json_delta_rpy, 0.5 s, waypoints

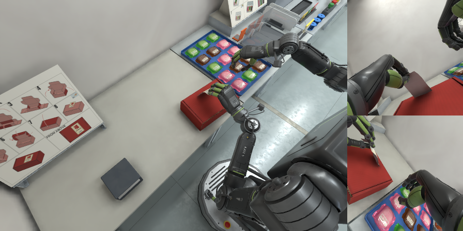R 494 -210 944, 19 10 -98, 82 54 21, 31, tips 15 24 124, 21 70 126, 4 69 126, -12 69 122, -27 68 109. L 464 -19 952, 88 0 -47, -47 -1 -88, 0, tips 15 -41 123, 21 -51 125, 4 -54 124, -13 -48 122, -28 -50 109. Base. Camera 181 429 1597, 39 -29 -87, -60 -80 0

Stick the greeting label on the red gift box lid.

{"right": {"position": {"x": -6.0, "y": 45.7, "z": -6.0}, "rotation": {"roll": -3.6, "pitch": 5.6, "yaw": 12.6}, "grip": 0.01, "thumb": {"thumb_x": 0.6, "thumb_y": 14.4, "thumb_z": -2.0}, "index": {"index_x": 0.0, "index_y": -13.1, "index_z": -1.8}, "middle": {"middle_x": 0.0, "middle_y": -10.3, "middle_z": -1.4}, "ring": {"ring_x": 0.0, "ring_y": -8.0, "ring_z": 0.1}, "little": {"little_x": 0.0, "little_y": -5.4, "little_z": 0.0}}, "left": {"position": {"x": -27.2, "y": -0.1, "z": -34.9}, "rotation": {"roll": 0.0, "pitch": 0.2, "yaw": 0.3}, "thumb": {"thumb_x": 1.2, "thumb_y": -11.0, "thumb_z": -3.9}, "index": {"index_x": -0.6, "index_y": 9.2, "index_z": -4.1}, "middle": {"middle_x": 0.2, "middle_y": 3.2, "middle_z": -1.5}, "ring": {"ring_x": 0.0, "ring_y": 0.1, "ring_z": 0.0}, "little": {"little_x": 0.0, "little_y": -0.4, "little_z": 0.0}}, "base": {"forward": -0.2, "left": -0.1, "turn_left": 0.0}}
